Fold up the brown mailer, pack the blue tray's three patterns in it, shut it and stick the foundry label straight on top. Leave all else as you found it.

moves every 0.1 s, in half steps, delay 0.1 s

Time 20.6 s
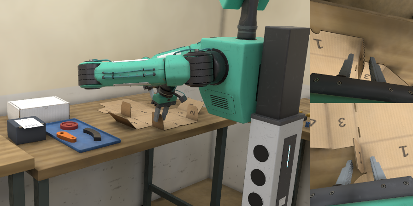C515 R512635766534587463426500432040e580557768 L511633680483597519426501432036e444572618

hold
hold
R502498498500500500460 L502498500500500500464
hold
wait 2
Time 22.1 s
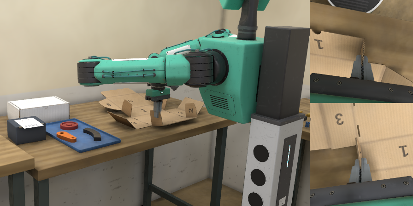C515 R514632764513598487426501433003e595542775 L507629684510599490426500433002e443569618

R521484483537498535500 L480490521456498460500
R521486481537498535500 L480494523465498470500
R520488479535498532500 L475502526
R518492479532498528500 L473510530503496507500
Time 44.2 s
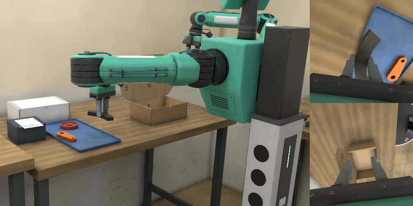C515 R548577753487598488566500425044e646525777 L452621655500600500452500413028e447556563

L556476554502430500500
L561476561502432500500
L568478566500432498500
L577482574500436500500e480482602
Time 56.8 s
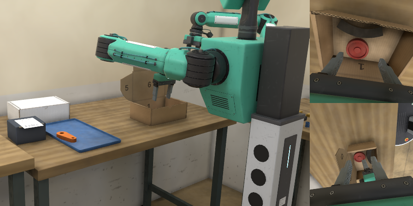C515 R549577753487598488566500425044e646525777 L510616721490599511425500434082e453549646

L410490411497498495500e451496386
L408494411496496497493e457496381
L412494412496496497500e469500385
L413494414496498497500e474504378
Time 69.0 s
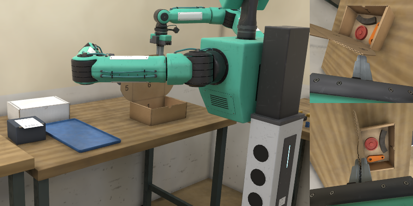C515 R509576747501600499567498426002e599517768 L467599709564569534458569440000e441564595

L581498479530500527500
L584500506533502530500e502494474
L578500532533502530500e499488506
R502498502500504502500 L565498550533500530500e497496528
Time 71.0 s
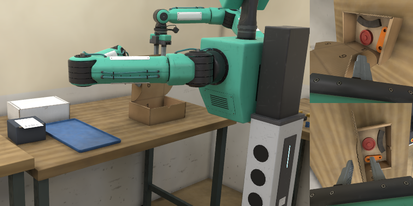C515 R509576747502600498566497425038e599517768 L485599707548570553442571459000e442562586

R520458516500500502500e520484499 L508468465486500510507
R537422533497500504491e544478505 L510436439472498520503
R562436553492500511500e579498524 L499410447463498524500
R576472568487502518491e605524538 L481396470461496526508
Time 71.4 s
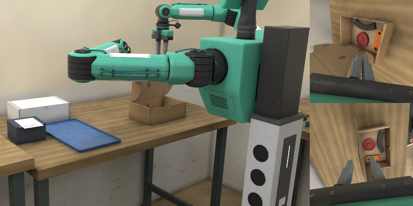C515 R514566752499600497567498425029e610514770 L486590699540581543437559450013e442552586

R575506574479512517500e607544541 L474402496462482520500
R564522562474522512494e588550533 L476416508465466512504
R546530538473534502500e559542522 L483440513471456505500
R529532519473542493500e530532513 L491460517477448502507
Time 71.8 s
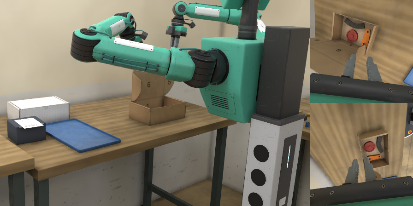C515 R529568766487597482558492419014e629523777 L481571698524594525442535426025e443537597

R517534509471546489500e512526510 L495474519482444499500
R511532508470548487495e507526509 L498478524486444498500
R509532508470548485500e505526509 L500480526486444498500
R511534508472546485500e509526508 L502480525486442498507
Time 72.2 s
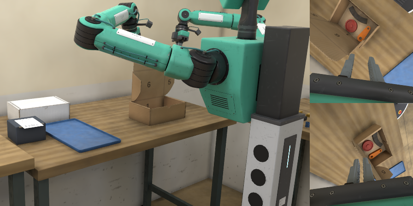C515 R532575768486593465525469408009e633528779 L480566703516597520477524406032e445529605

R511532506472546487500e511524508 L502480525486442498500
R509532506472546487500e515526507 L500480522486444498500
R509530508472546487500e515526507 L500480522486444498500
R507532507470546485503e515530507 L502482525486442498505
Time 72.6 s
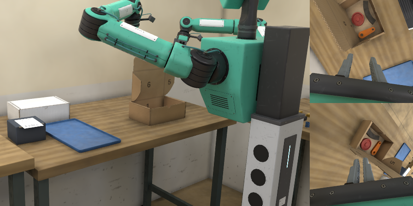C515 R534583770481586452489450414009e637533780 L479562709510598515520513403039e449521612

R507530507470546487503e517524505 L503482529484442499500
R507532507472546487488e517526505 L508484536484446499500
R507530509472546485500e520524503 L517492556483454503500
R502532511472546485500 L524506571483466505496
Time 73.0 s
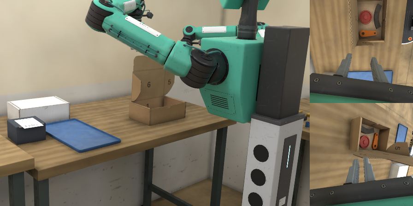C515 R535590772471577442457436437000e642538781 L481559716506600506557502418044e455514625

R491536517470544485500 L524534561485482506500
R475536514472538485500e486544508 L518558538491494505500
R447530479482522489500e458542509 L506572511
R430520445491508494500e440538508 L500570498
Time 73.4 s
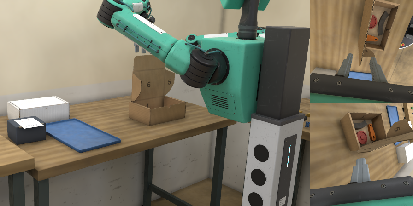C515 R532598775461568438434432467000e639546782 L485567728502600497567496426040e459517639

R449508453e455524504 L499544492
Re484512501
hold
hold
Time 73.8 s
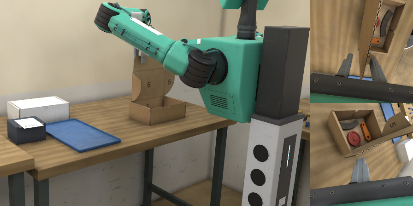C515 R523600768462567437433433470000e635549783 L485575727502600497567497426040e458519639

hold
hold
R497496495 L497500495
R497496493 L495498493
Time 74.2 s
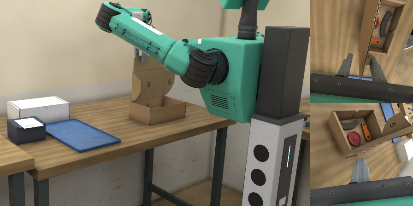C515 R524600768461567437433432469000e635549783 L485575728502600497567497426040e458519639

R497496493 L495498493
hold
hold
L500498498500500500460
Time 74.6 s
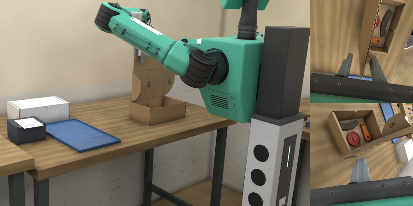C515 R523600767461567437433432469000e634549783 L484575727502600497567497426040e457519638

R500498498
hold
hold
hold
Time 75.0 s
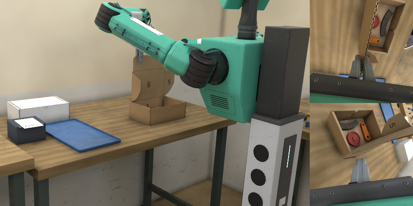C515 R523600767461567437433432469000e634549783 L484575727502600497567497426002e458519638

R512498490504500503500
R528498480509498506500 L498498500502500500500
R537498460516498513500 L496498499
R539498438521500520500
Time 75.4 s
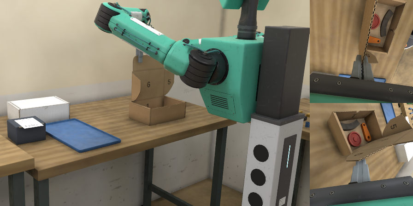C515 R527600765460569440435432466000e642548782 L484575727502600498566497425002e458519638

R523498423528500525500e558486492
R498498416534500528500
R471500420535500530500
R451502433533500530500 L498498500502494500500
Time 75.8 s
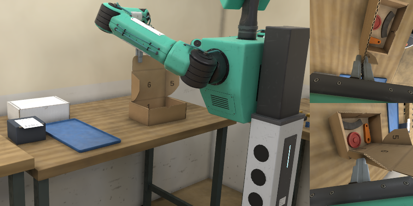C515 R529599749446571456449430451000e650545781 L484575727502600497565497424003e457520638

R437500453531498530500
R430498472531498530500e437466501
R432498492528500525500e437466499
R440498508523500522500e447480499
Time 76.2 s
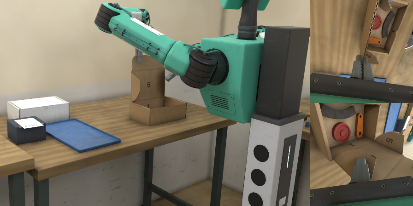C515 R516600741431566472464434434000e639537781 L483575727502600498567497426002e457519638

R457498513516500515500e465494500
R478498508e482500501
R503496496498500498500e496498499
R527498484491500492500
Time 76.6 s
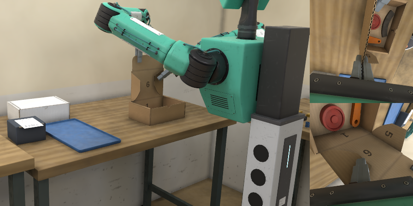C515 R509600743426563477469438428000e635536781 L483575727502600498568498426002e457519638

R549498484482500485500
R564498493475500478500
R570500508472500473500
R567500524470500473521
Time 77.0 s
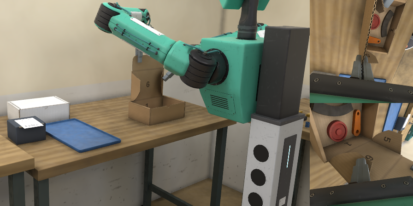C515 R519599742434568468461432437000e645540781 L484575727502600498567498426002e457519638

R567508524484494477500e545520498
R569522510507484483526e531506495
R555528497524470492500e519500497
R532526493528460501506
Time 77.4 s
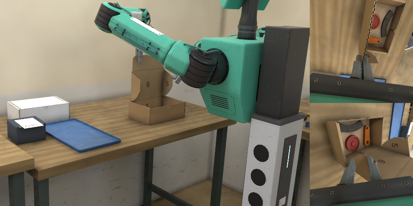C515 R534603745447575460456436437029e653543780 L484575728502600498567497426002e457519638

R512520492529452507500
R503518492531450511505
R501518492530452513500
R501518492528452513506e475502504
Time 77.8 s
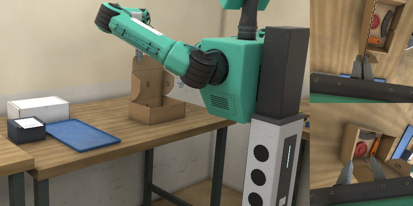C515 R537608744456581461486451414040e650545781 L484575728502600498567497426002e458519638

R501516492529450511500e473504505
R501516492529450511506e475502504
R499518494528452513500e477506504
R499518494530452513508e477504502
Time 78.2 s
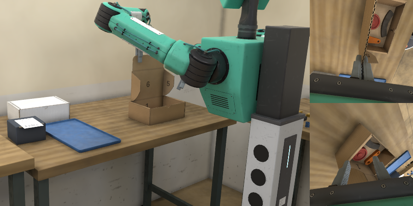C515 R537612743463585463523470408052e645546782 L484575727502600498567497426002e457519638

R501516494530452513500
R501516494529452511500
R497522491525458510500
R496534489519468507500
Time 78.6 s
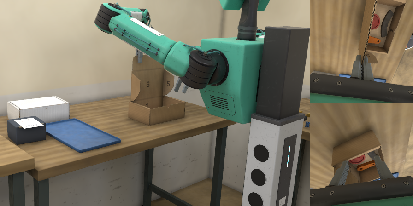C515 R537616743467589469557493418060e641547782 L484575727502600498567497426002e458520638

R494540489511480504500
R491540490
R493528493
R497512495
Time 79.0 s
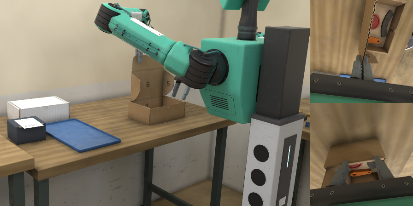C515 R535624741469591471567499426060e637550783 L484575727502600498567497426002e458520638

hold
R500506498502500500500
hold
hold
hold
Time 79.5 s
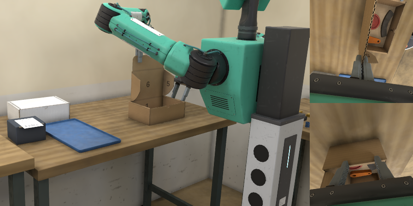C515 R535624741469590471567500426060e638550783 L484575727502600498567497426002e458520638

hold
L504498499
hold
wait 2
L492500509514500513500e499490494
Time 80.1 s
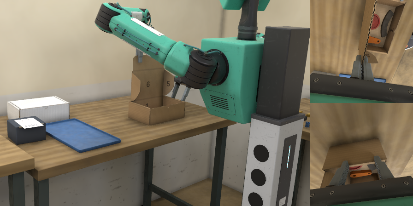C515 R535624741469590471567500426060e638550783 L484575727502600498567498426002e458519638

L482504521528500525500e499482484
L475514528540500537500
L468522533549500547500
L463538536552500550500
